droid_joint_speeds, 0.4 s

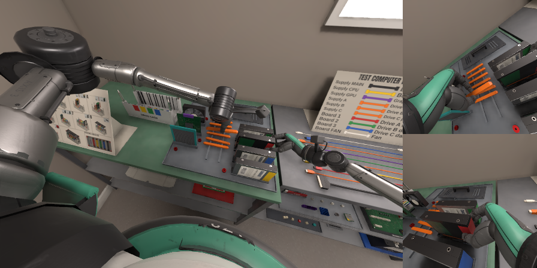R joints 40 61 -67 95 110 -16 12, 497 -159 69, -2 77 -64, 100 2 -1, 20, tips 16 27 125, 25 61 126, 7 62 125, -10 43 56, -22 41 51. L joints 98 33 -108 117 50 -78 99, 449 47 169, 0 0 -100, -99 -12 0, 0, tips 15 -36 124, 16 -58 125, 7 -44 67, -10 -40 59, -21 -39 54. Torso joints 358. Base. Head 17 49. Camera 87 23 561, 61 19 -77, 28 -96 -1

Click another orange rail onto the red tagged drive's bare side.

[-0.01, -0.02, 0.00, -0.02, 0.00, 0.00, -0.01, 0.94, 0.000, 0.000, 0.000, 0.000, 0.000, 0.000, 0.000, 0.000, 0.000, 0.000, 0.000, 0.000, 0.000, 0.000, 0.000, -0.12, -0.72, 0.09, -0.81, 0.18, 0.15, -0.23, 1.00, 0.000, 0.000, 0.000, 0.000, 0.000, 0.000, 0.000, 0.000, -0.007, 0.000, -0.002, -0.003, -0.001, -0.003, -0.005, 0.007, 0.000, 0.000, 0.000, 0.00, 0.00]
